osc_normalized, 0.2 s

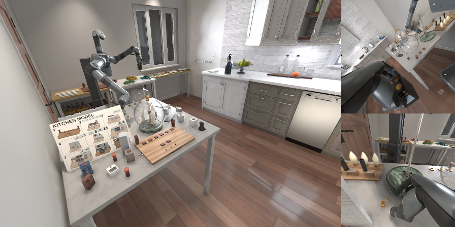R 61 -561 919, -48 -5 -87, 6 99 -9, 16, tips 17 24 124, 26 69 124, 6 44 75, -13 40 66. L 512 250 1244, 1 -1 -100, -10 99 -1, 45, tips 16 -15 124, 26 -76 125, 6 -76 125, -14 -43 57. Base. Camera 117 -1878 1524, 32 83 -45, 92 -39 -5

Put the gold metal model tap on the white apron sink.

[-0.107, 0.004, -0.108, -0.004, 0.003, 0.020, 0.84, 0.000, 0.020, -0.003, -0.003, -0.016, -0.003, 0.000, 0.000, -0.007, 0.000, 0.000, 0.000, 0.000, 0.000, 0.000, 0.000, 0.000, 0.000, 0.38, 0.000, 0.000, 0.000, 0.000, 0.000, 0.000, 0.000, 0.000, 0.000, 0.000, 0.000, 0.000, 0.000, 0.000, 0.000]
